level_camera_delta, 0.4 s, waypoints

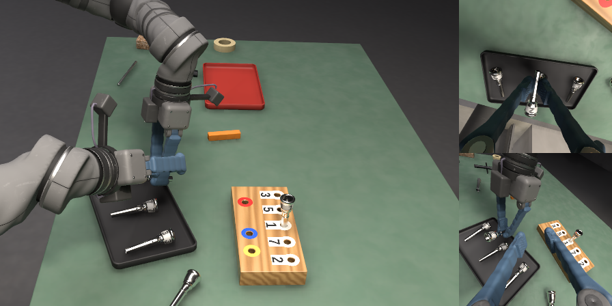R -74 540 768, 48 45 75, 86 -40 -31, 35. L -97 636 873, -14 98 -12, 38 -6 -92, 10. Camera 708, 3 55 83, 100 -6 0

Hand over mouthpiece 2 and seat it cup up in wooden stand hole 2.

R496501492501492488500 L542471468477479527490
